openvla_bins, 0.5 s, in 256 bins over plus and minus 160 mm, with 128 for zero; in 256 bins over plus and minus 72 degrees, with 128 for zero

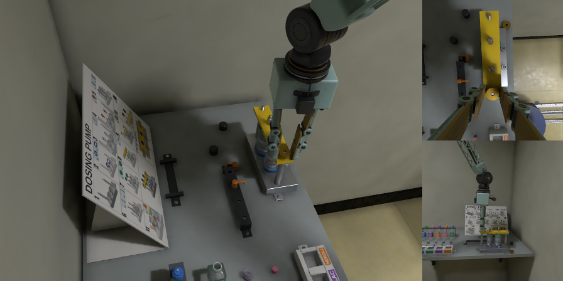R 182 19 975, -3 68 73, 100 0 5, 37. Base. Camera 885, 4 -68 -73

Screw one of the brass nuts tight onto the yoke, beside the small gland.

128 128 128 128 128 128 28 128 128 128
